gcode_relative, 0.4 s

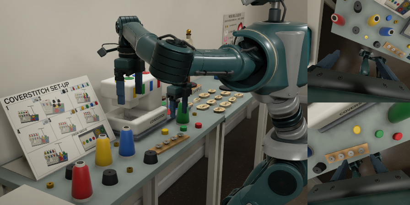R 390 -30 122, 1 0 -100, -18 -98 0, 66. L 356 356 297, 0 -1 -100, 17 -99 1, 110. Base. Camera -267 1211 599, 51 -81 -30, -85 -53 0

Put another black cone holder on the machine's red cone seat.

T1 G91 G1 X-25.2 Y78.0 Z-18.2
